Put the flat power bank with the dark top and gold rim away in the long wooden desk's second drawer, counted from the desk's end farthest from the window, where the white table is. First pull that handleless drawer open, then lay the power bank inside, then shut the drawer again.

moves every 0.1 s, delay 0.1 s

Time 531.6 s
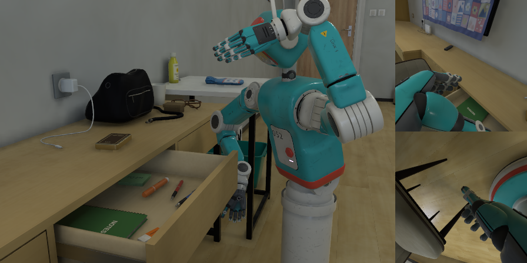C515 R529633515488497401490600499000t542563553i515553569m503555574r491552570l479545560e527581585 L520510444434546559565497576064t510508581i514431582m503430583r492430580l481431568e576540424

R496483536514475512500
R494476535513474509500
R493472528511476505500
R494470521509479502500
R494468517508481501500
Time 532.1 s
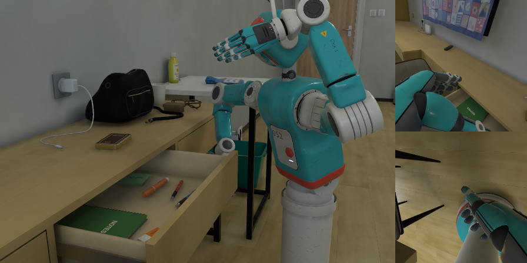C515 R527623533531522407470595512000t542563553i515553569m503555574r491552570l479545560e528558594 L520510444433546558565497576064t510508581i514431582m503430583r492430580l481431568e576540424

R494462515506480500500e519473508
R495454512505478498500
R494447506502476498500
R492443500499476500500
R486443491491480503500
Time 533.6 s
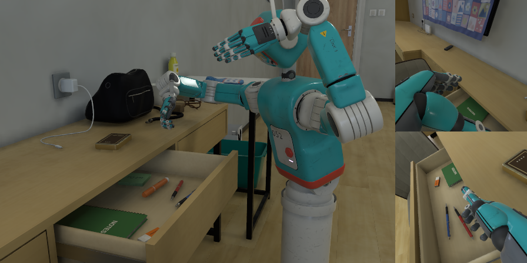C515 R487563520566544439425547453000t542563553i515553569m503555574r491552570l479545560e517554587 L520510444434546558565497576064t510508581i514431582m503430583r492430580l481431568e577540424

R479502492504505510500
R490501496502503506500
R497500499
hold
hold
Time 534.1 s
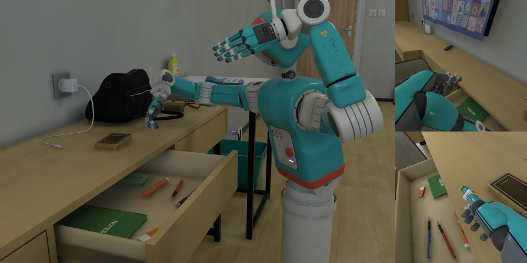C515 R479564517556555438417538458000t542563553i515553569m503555574r491552570l479545560e512555582 L520510444433546558565497576064t510508581i514431582m503430583r492430580l481431568e577540424

hold
hold
R502500500
R502500499
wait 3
Rt502498501i500502502
Rt511482509i500509505m500505501r500502501l500501501
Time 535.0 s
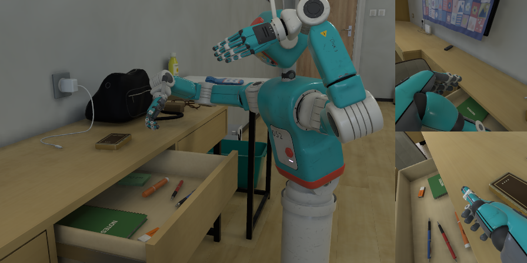C515 R479564517556555438417538459000t542563553i515553569m503555574r491552570l479545560e512555582 L520510444434546558565497576064t510508581i514431582m503430583r492430580l481431568e577540424

Rt509458520i499522505m500514501r500508503l500507504
Rt490437523i499526501m500524500r501524503l501520505
Rt461431509i498522496m500522497r501531498l501530499
Rt461452499i499512496m500518496l501527492
Rt474474491i500506497r500512495l500516490
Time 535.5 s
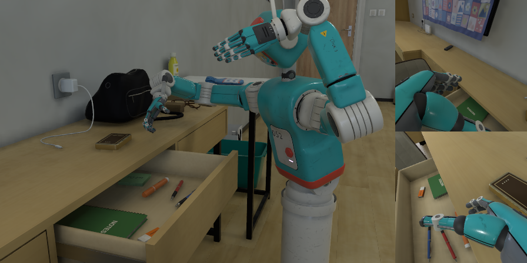C515 R479564517556555438417538458064t537501579i514581573m503578574r491575573l480566566e512555582 L520510444434546558565497576064t510508581i514431582m503430583r492430580l481431568e577540424

Rt490491493m500505498r500505497
Ri500501499l500503496
hold
R498499500501501501500
R493498500503503503500
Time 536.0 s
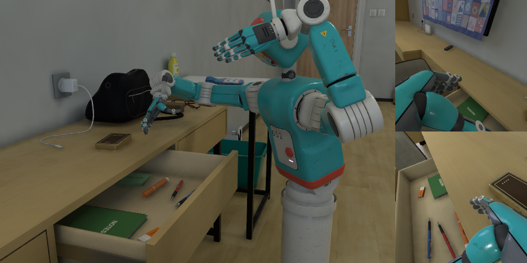C515 R479564517556555438417538459064t511476570i514587570m503588571r492588568l480582556e512555582 L520510444434546558565497576064t510508581i514431582m503430583r492430580l481431568e577540424

R486497500507506506500
R478497499510509510500
R471497499513512513500
R465497500515515515500
R461498500517516517500
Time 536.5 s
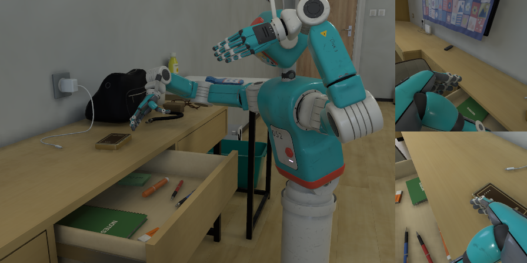C515 R469564516540570441408531475064t511476569i514587570m503588571r492588568l480582555e508554577 L520510444434546558565497576064t510508581i514431582m503430583r492430580l481431568e577540424

R460499500518516518500e487491476
R463500501517515517500e489492477
R468501501514513515500e490493478
R475501501511511512500
R483501501508508509500
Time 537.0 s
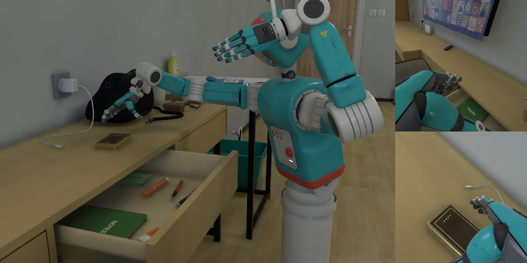C515 R447564517501591459400505507064t511476569i514587570m503588571r492588568l480583555e502549566 L520510443433546558565497576064t510508581i514431582m503430583r492430580l481431568e577540424

R490501501505505506500
hold
hold
hold
R501506502t499502503i500495504m500495504r500495504l501496505
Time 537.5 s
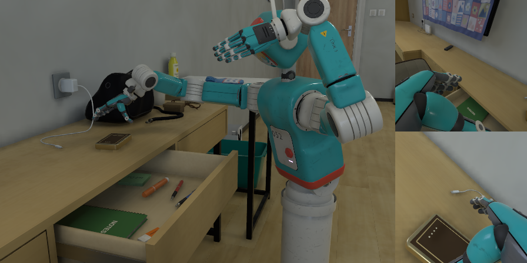C515 R442564517490594467401495515064t511476569i514587570m503588571r492588568l480583555e501549563 L520510444433546558565497576064t510508581i514431582m503430583r492430580l481431568e576540424

R500513502500501500500t499504504
R499519502m500495504r500495504l501496504
R499523502500501500500t500503502i500497503m500496503r500496503
R499521502
R500517501t500502502
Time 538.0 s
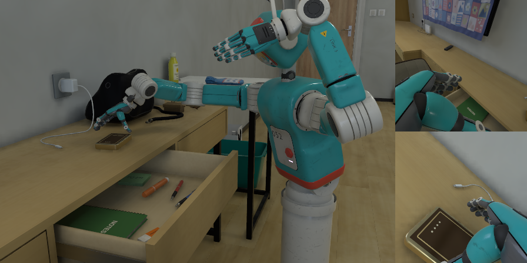C515 R441572518489594467401495516064t510480573i514582574m503582576r492582573l481578560e501552564 L520510443434546559565497576064t510508581i514431582m503430583r492430580l481431568e576540424

R501513501i500497501m500498500
R502510500t500508504i500493503m500496501
R502505500t500501500i500499500m499500500
Rt500498499i500502499
R501500501i500504498m500502499
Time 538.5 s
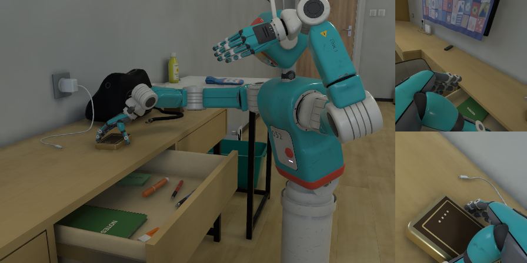C515 R441579518489594467401495516064t510485577i514576577m503578577r492581574l481578560e501555564 L520510444434546558565497576064t510508581i514431582m503430583r492430580l481431568e576540424

Rt500505504i500491506m500489506r500489506l501491508
Rt500511506l501490508
Ri500486505m500488504r500489505l501490507
Rt500508503i500498501m500496501r500491502l500502498
Rt500504501m500494500r500494501
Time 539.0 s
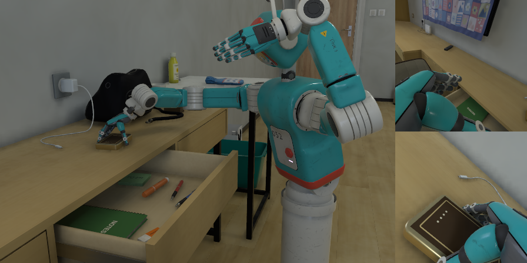C515 R440579518489594467402494516064t510488580i514570582m502569582r492570580l482570566e501555564 L520510444433546559565497576064t510508581i514431582m503430583r492430580l481431568e576540424

Rt499514504i500497501m500497501l499498501
Ri500492502r500498501
Rt499514503i500492502m500496501
Rt500516504m500495501l500499501
R501501500t500516504
Rt500518503i500493502m500494500
Rt499520504
Rt499521503i499491502m501493500l499499501
